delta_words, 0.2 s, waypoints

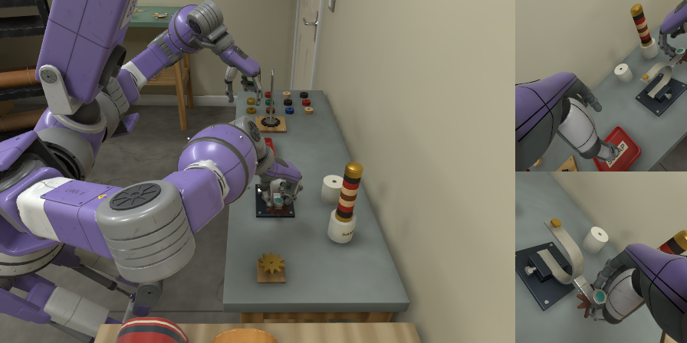R 58 533 628, -1 100 0, 91 0 42, 24, tips 15 27 124, 23 66 125, 6 66 125, -10 43 56. L -27 407 896, 0 100 0, -97 0 24, 38, tips 15 -10 125, 15 -83 125, 6 -43 75, -10 -40 66. Base. Camera 629, 1 59 81, 100 -2 0

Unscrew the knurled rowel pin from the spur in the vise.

R right 1 cw 28 open 3t500498500i500502500m500502500r500499505 L right 0 open 1t500500500i500500500m500500500r500500499 B500500500
